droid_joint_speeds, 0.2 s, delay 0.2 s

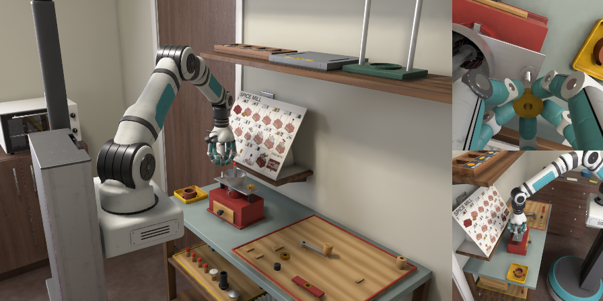R joints -40 46 77 -1 57 -25, 559 411 211, 0 -1 -100, 43 91 -1, 23, tips 0 -19 146, 19 -6 146, 12 16 145, -11 16 145, -18 -6 145. Torso joints 811. Camera -193 -948 818, 46 82 -34, 87 -49 0

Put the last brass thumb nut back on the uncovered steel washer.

[0.00, 0.00, 0.00, 0.00, 0.00, 0.00, 0.95, 0.000, 0.000, 0.000, 0.000, 0.000, 0.000, 0.000, 0.000, 0.000, 0.000, 0.000, 0.000, 0.000, 0.000, 0.000, 0.000]
